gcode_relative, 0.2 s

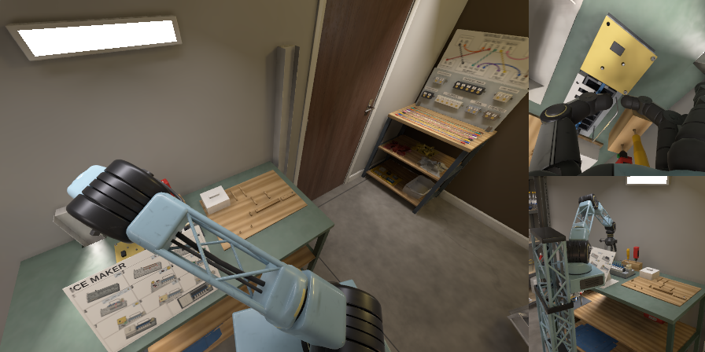R 612 629 144, 0 1 -100, 64 77 0, 12, tips 0 -18 158, 30 124 157, 0 16 161, -30 125 157. Base. Camera 20 184 929, 71 -17 -69, -24 -97 0

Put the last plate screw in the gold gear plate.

G91 G1 X1.9 Y-56.0 Z0.4 A0.0 B0.0 C0.7 S11.4
